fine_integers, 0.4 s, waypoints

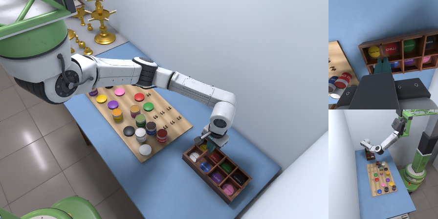R 750 -239 92, 0 0 -100, 2 -100 0, 4. Base. Camera 279 -462 935, 42 47 -78, 77 -64 3
74975,-23878,9163,31398,391,4,402,0,0,0

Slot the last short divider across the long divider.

74835,-23844,7657,31401,379,-1,2,5,-1,1
